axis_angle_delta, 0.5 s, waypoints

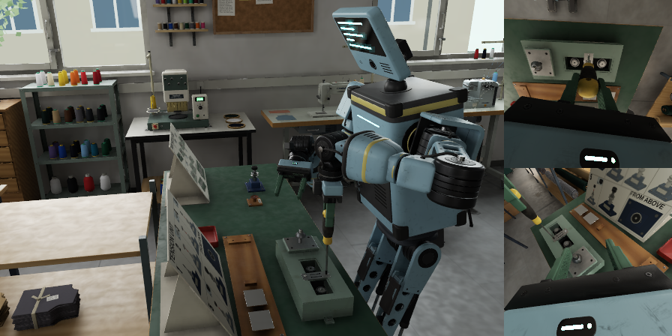R 391 61 1069, 42 73 -54, 87 -50 1, 64. L 338 292 1088, 1 -1 -100, 20 98 -1, 33. Base. Camera 711 1286 1619, -15 -93 -34, -99 17 -2

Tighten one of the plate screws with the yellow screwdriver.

right position: 0.0 0.0 0.0
left position: 0.0 0.1 -0.2; rotation: -0.01 0.00 -1.00 67.0; gripper: 2.0
base: 0.0 0.0 0.0
